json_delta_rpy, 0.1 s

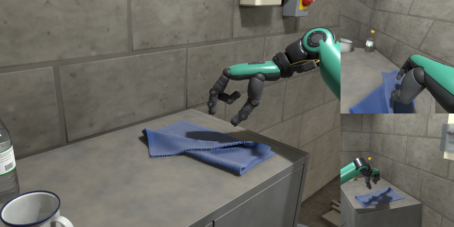R 649 25 111, 20 34 -92, 82 46 34, 23, tips 21 28 153, 22 89 154, 9 54 93. Camera 158 631 400, 71 -61 -35, -65 -76 1

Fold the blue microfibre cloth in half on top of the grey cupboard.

{"arm": {"position": {"x": 6.0, "y": 8.3, "z": 0.0}, "rotation": {"roll": -3.4, "pitch": -1.4, "yaw": 1.1}}}
